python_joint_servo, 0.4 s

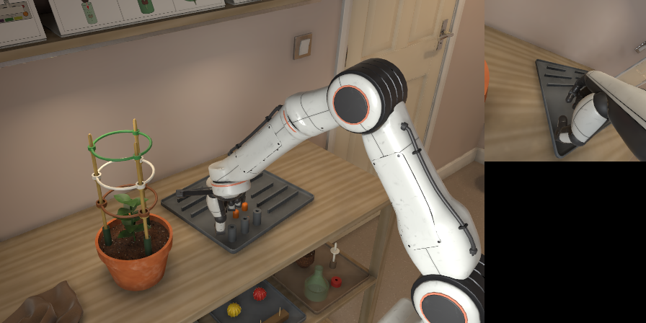R joints -4 30 109 -83 32 99, 701 -42 45, 6 -5 -100, 78 -63 7, 22, tips 24 36 154, 24 97 156, 9 62 105, -14 57 94, -30 55 84. Torso joints 526. Camera -91 653 887, 61 -60 -52, -70 -71 1
arm.servo_j([-0.070, 0.531, 1.901, -1.442, 0.560, 1.733])
arm.gripper.move(0.022)
arm.move_thumb(0.024, 0.036, 0.154)
arm.move_index(0.024, 0.097, 0.156)
arm.move_middle(0.009, 0.062, 0.105)
arm.move_ring(-0.014, 0.057, 0.094)
arm.move_little(-0.030, 0.055, 0.084)
torso.move(0.526)

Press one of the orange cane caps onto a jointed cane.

arm.servo_j([-0.080, 0.571, 1.913, -1.550, 0.555, 1.852])
arm.gripper.move(0.013)
arm.move_thumb(0.025, 0.041, 0.154)
arm.move_index(0.025, 0.088, 0.156)
arm.move_middle(0.009, 0.062, 0.106)
arm.move_ring(-0.015, 0.058, 0.093)
arm.move_little(-0.030, 0.056, 0.084)
